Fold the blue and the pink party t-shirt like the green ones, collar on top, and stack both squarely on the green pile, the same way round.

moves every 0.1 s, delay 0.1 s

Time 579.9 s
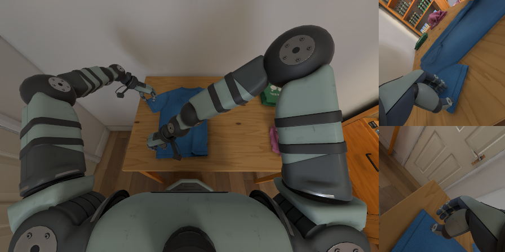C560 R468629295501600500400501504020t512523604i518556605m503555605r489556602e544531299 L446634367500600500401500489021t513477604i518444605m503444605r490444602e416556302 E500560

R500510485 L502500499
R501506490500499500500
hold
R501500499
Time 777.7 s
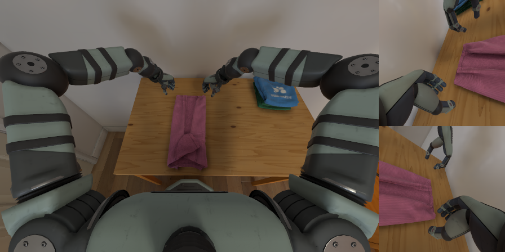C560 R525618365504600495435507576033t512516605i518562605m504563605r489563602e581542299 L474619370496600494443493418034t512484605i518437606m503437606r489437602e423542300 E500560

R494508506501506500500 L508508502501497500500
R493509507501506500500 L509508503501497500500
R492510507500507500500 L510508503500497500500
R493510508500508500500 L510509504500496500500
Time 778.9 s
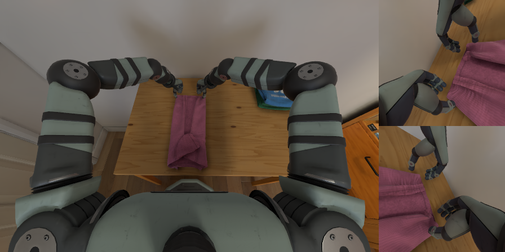C560 R517630375502600495460505591033t512516605i518562605m504563605r489563602e567550306 L485630375498600495454495411034t512484605i518437606m503437606r489437602e435550306 E500560

hold
hold
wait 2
R502499499
hold
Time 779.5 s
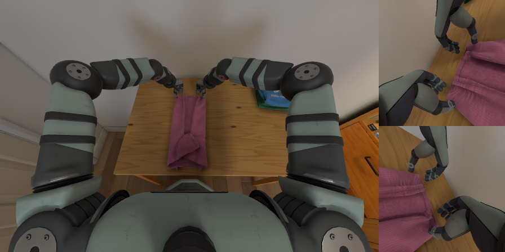C560 R516630375502600495460505592033t512516605i518562605m504563605r489563602e566550306 L486631375498600495454495411034t512484605i518437606m503437606r489437602e435550306 E500560

hold
hold
R500501499 L500501498
R500504499e500508502 L500503498
R501506498 L500505498500499500500e500508502
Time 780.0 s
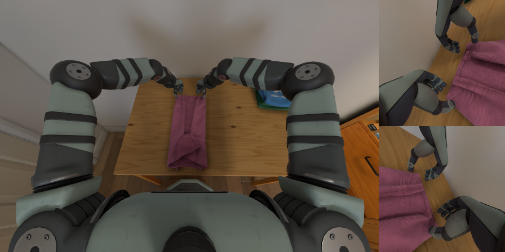C560 R517630375502600495460505592033t512516605i518562605m504563605r489563602e567551306 L486631375498600495454495411034t512484605i518437606m503437606r489437602e435550306 E500560

R501506497 L501505498
R501506497 L500505498
R501506498 L500505498
R501506498 L500506498
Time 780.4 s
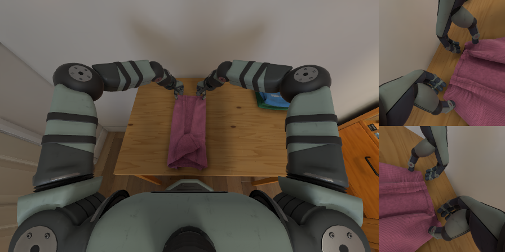C560 R517633374502600495460505592033t512516605i518562605m504563605r489563602e568553307 L486633375498600495455495411034t512484605i518437606m503437606r489437602e435552307 E500560

R500505498 L501505498
R500505498 L500504498
R501504498 L500504498
hold
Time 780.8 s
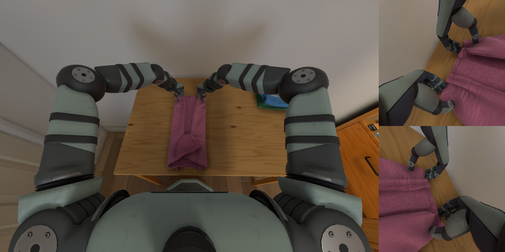C560 R517636374502600495460505592033t512516605i518562605m504563605r489563602e568554307 L486636375498600495455495411034t512484605i518437606m503437606r489437602e435553307 E500560

Rt500499500
R500500499i500501500 Lt501500500
hold
Li500499499
hold
Rt500503500i500499500m500499500r500497500 L500501498t500498500i500501500m500502500r500502500
R500500498t501509498i500495499m500498499r500494500 L500501497t500496499i500502500m500502499r500504500
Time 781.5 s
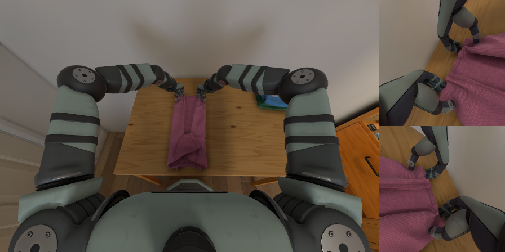C560 R517636374502600495460505592034t512516605i518563605m504563605r489563602e568555307 L486636375498600495455495411034t512484605i518437605m503438606r489437602e435554308 E500560

R501500497t501516497i500492499m500496499 L499501496t501489498i500506500m500504499r500506500
R501500497t502520495i500489498m500494499 L499501496t502483496i500509499m500505499r500505500
R501499497i500491498m500494499r500497500 L499501497t502481495i500510498m500506499r500504500
R501499497t501511496i500492498m500494499r500496500 L499500497t501485496i500509498m500506499r500504500
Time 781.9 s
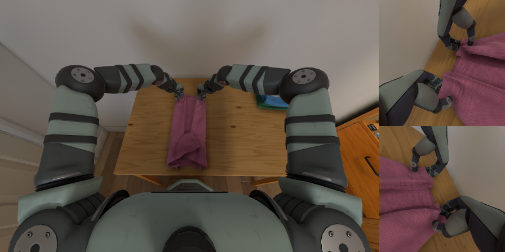C560 R518637373502600495460505592011t514533601i518554604m504558604r489557602e568554307 L486636374498600495455495411017t514472602i518444605m503442605r489443602e434553307 E500560

R501499497i500494499m500495499r500495500 L498500497i500507498m500505499r500504500
R501499497t500505499 L498499497t500494498i500506499m500505499r500504500
R501499497t500505499i499494499m500497500r500497500 L499499497t500494498i499507499m500504499r500504500
R501500497t500507498i499493498m500497500r500497500 L499500497t500493497m500504499
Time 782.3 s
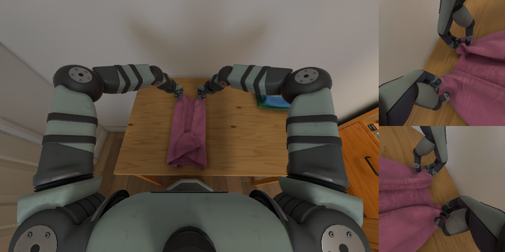C560 R518636373502600495460505592003t514537600i518551604m504553603r489552602e569554307 L485636373498600495455495411004t514464601i518448604m503448604r489448602e434553307 E500560

R501500497i499492498m500497500r500497500 L499500497t500492497i499508498m500504499r500503500
Rt500504499i500493498 Lt500493498i500507498m500503500
Rt499500500i500495499r500498500 Lt500495499i500506498r500502500
Rt500502500i500495499 Lt500494498i500507498r500502500
Rt500508497i500491497m500497499 Lt500490496i500509497m501504498
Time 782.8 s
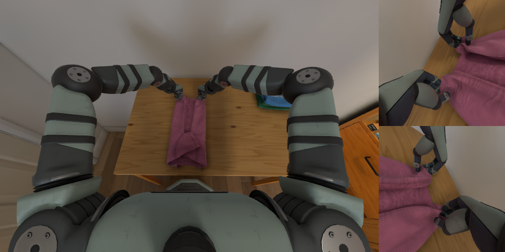C560 R518636372502600495460505592002t514536602i518551605m504551604r489548602e570554307 L485636373498600495455495411003t514465602i517448604m503449604r489452603e433553307 E500560

R500500499t501510496i500491497m500496499r500499500
Ri499490497 Li500510497m500504499
Rt500510496r500499500 Lm500504499
Rr500498500 Lt500490496r500501500
Ri500489496m500496499 Lt500489496m500505499
Rt501511495 Li499510497
Lm500505498r500501500
Rr500499500 Lt500488495i499511497m500505498r500502500
L500500499m501506498
R500496497 L500496497
R500491494 L499492494t501487495i500512496
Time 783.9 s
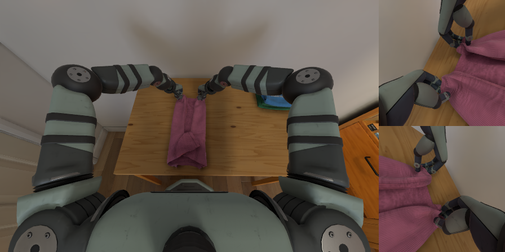C560 R518636372502600495460505592000t515537602i518551605m503549604r489546602e570554307 L485636373498600495455495411002t514465602i517449605m503451605r489455603e433553307 E500560

R500486493 L499487493r500501500
R500483492 L500484492t500486494
R500483491 L500483491m500506497
R500483492 L500484492
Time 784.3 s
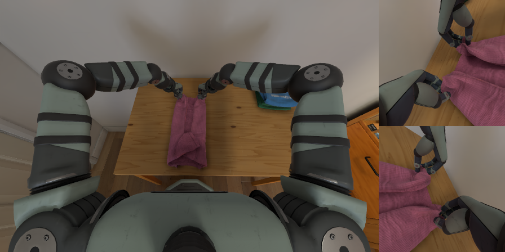C560 R518632370502600495460505592000t515537602i518551605m503548604r489546602e571550305 L485632370498600495455495411002t515465603i519450606m504452605r489456603e431549305 E500560

R499485493 L500485493
R500487494 L500488493r500501500
R500492495 L500492496
L500497498
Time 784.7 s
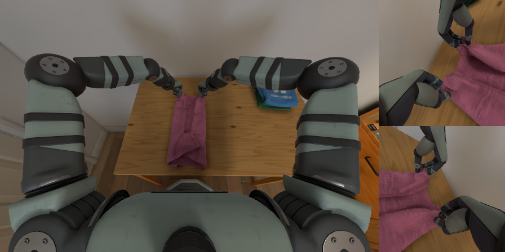C560 R518626367502600495460505592000t515537602i518551605m503548604r489546602e573546303 L485626367498600495455495411002t515465603i519450606m504452605r489456603e430544304 E500560

hold
hold
hold
R500494492502500500500 L500493493502501500500
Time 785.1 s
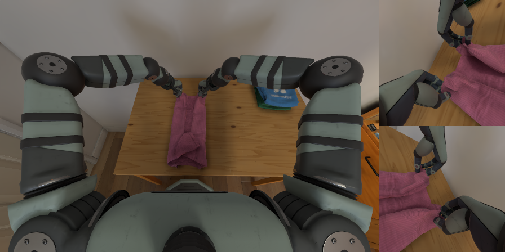C560 R518625367502600495460505592000t515537602i518551605m503548604r489546602e573545303 L485625367498600495455495411002t515465603i519450606m504452605r489457602e429544303 E500560

R500488486503501500500 L500487487503501500500
R500483482504501500500 L499484482503500500500
R499483481504500500500e510492493 L499483481504500500500e488491492
R499483481504500500500 L499483481504500500500i498512495
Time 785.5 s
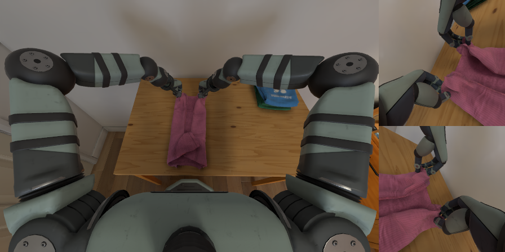C560 R518621362502600499461502592000t515537602i518551605m503548604r489546602e576542301 L485621363498600498454498411002t515465603i519449606m504452605r489457602e426540301 E500560

R499483481504500500500 L499483481504500500500t500486494
R499482480504500500500 L499482480505501500500
R500483479504500500500 L499482480505501500500
R499484480505500500500 L499483481504500500500
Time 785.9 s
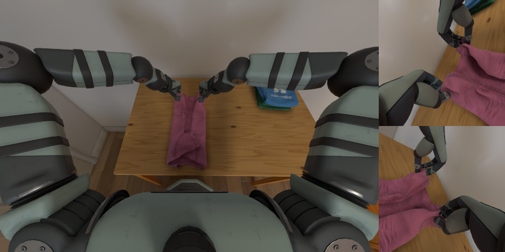C560 R518614354502600505461496592000t515537602i518551605m503548604r489546602e580537297 L484614355498600505454504411002t514465603i517449605m504452605r489457602e421535296 E500560

R499485482505500499500 L500485482504500500500
R499486483504500500500 L500486483504500500500
R499487485503500500500 L499487484504500500500
R499489487503500500500 L499489486504500500500
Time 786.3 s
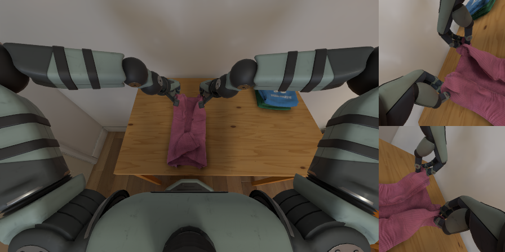C560 R517607347502599512461490591000t515537602i518551605m503548604r489546602e582532293 L484607348498599512454510412002t514465603i517449605m504452605r489457602e418530292 E500560

R499492488503500500500 L499491489503500500500
R500495493 L500495493
R500498497
hold
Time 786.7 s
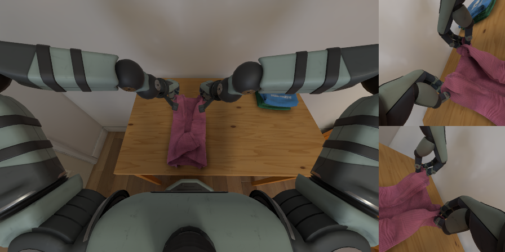C560 R517604343502599516461486591000t515537602i518551605m503548604r489546602e583529291 L483604344498599516454513412002t514464603i517449605m504452605r489457602e417527289 E500560

L500499500
hold
hold
hold
R499499499 L500499499
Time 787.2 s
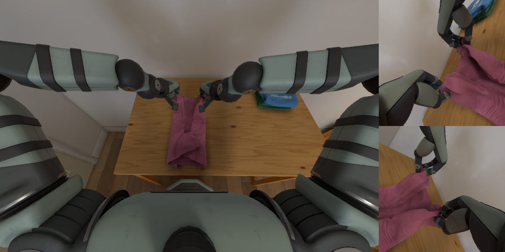C560 R517604343502599516461486591000t515537602i518551605m503548604r489546602e583529291 L484604344498599516454513412002t514464603i517449605m504452605r489457602e417527289 E500560

hold
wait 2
L500499498
B496500500
R500500498 L500499499 B484500500
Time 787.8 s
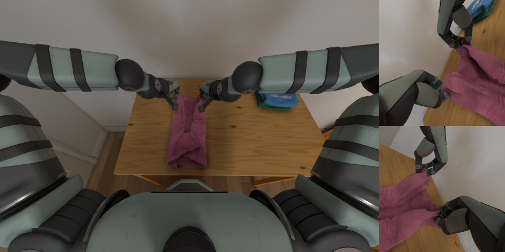C560 R517604343502599516461486591000t515537602i518551605m503548604r489546602e582529291 L483604344498599516454513412002t514464603i517449605m504452605r489457602e417527289 E500560

R500499497 B469501500
B455502501
B447502501
B445502501
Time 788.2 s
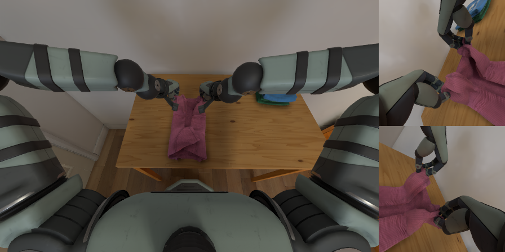C561 R517604341502599515461487591000t515537602i518551605m503548604r489546602e582528288 L483604342498599516454513412002t514464603i517449605m504452605r489457602e416526286 E500560

B451502500
R501502504500501500500 B463502500
B478501500
R500502503
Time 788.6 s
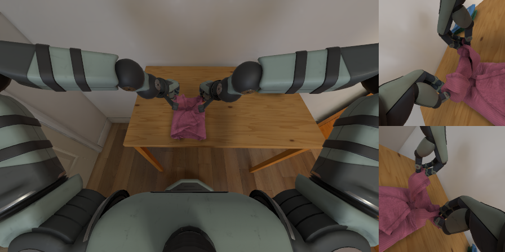C560 R517603344502599517461486591000t515537602i518551605m503548604r489546602e582529293 L484603345498599516454514412002t514464603i517449605m504452605r489457602e417527291 E500560

hold
hold
hold
hold
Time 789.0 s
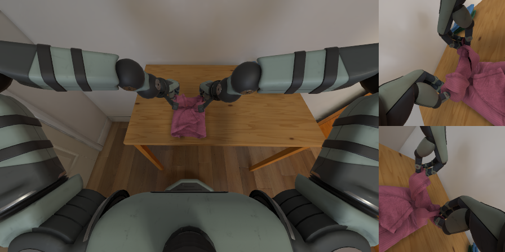C560 R517604343502599516462486591000t515537602i518551605m503548604r489546602e582529290 L483604344498599515454513412002t514464603i517449605m504452605r489457602e417527288 E500560

hold
hold
hold
R500500500 L500500500
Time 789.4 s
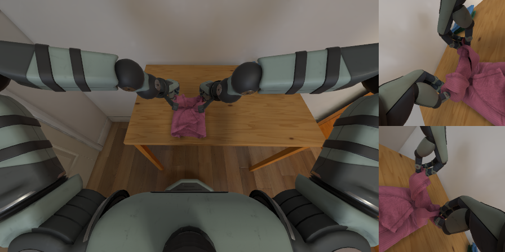C560 R517603343502599516462486591000t515537602i518551605m503548604r489546602e582529291 L484603344498599516454513412002t514464603i517449605m504452605r489457602e417527289 E500560

hold
hold
hold
hold
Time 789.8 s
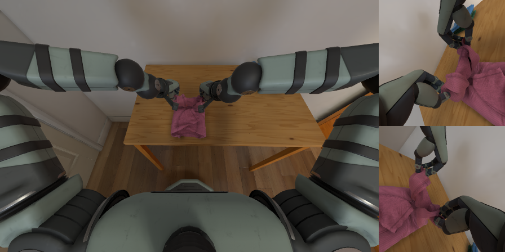C560 R517604343502599516462486591000t515537602i518551605m503548604r489546602e582528290 L483604344498599516454513412002t514464603i517449605m504452605r489457602e417527289 E500560

hold
R500504495 L500503494501500500500
R500508490501500500500 L500508489
R500510487502500500500 L499511487502500500500
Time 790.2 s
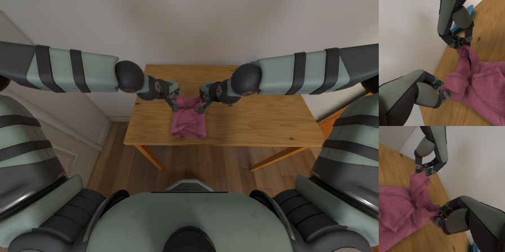C560 R517605341502599516462486591000t515537602i518551605m503548604r489546602e582529291 L483605342498599517454514412002t514464603i517449605m504452605r489457602e417527289 E500560

R500512486 L499512486
R499513485501500500500 L499512485502500500500
R499514485502500500500 L500513485
R499515484502500500500 L500515485502500500500
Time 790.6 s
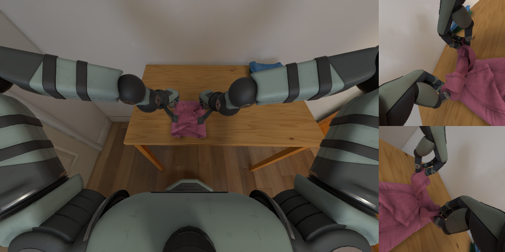C560 R516610336502598519462484591000t515537602i518551605m503548604r489546602e581529292 L483610337498598519454516413002t514464603i517449605m504452605r489457602e417528290 E500560

R500515484502500500500 L499516484502500500500
R500515485 L499515484502500500500
R499516485502500500500 L499515485502500500500
R499516485 L499516485502500501500
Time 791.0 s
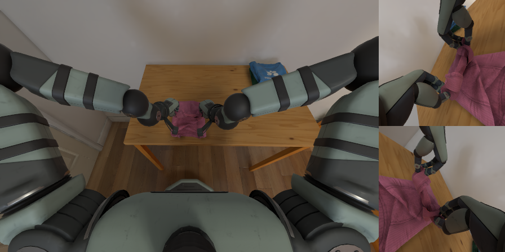C560 R516617330502598521462481590000t515537602i518551605m503548604r489546602e577531295 L483617330498598522454518413002t514464603i517449605m504452605r489457602e419529292 E500560

R499515486502500500500 L499516486
R499514487 L500515487502500500500
R499514487501500500500e482509510 L500514487
R499513488501500500500e480510509 L500513489502500500500
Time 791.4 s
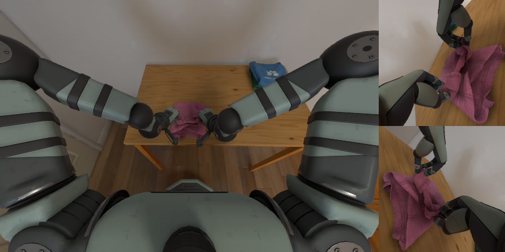C560 R516624325502597524462479590000t515537602i518551605m503548604r489546602e569532298 L482624325498597524454521414002t514464603i517449605m504452605r489457602e424532296 E500560

R499512490502500500500 L500512490
R499511491 L500511490501500500500
R500510492 L499509492501499500500
R500506494501500500500 L500506495
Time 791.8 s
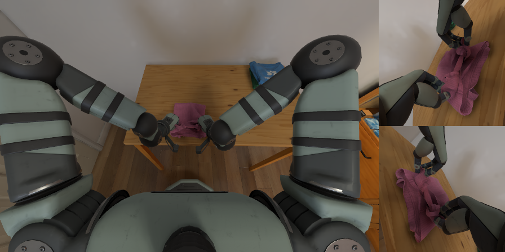C560 R515629321502597526462477589000t515537602i518551605m503548604r489546602e560536302 L482629321498597526454522414002t514464603i517449605m504452605r489457602e429535299 E500560

hold
hold
hold
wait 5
R500499499498500500500t500511496 L500499499499500500500e486506500
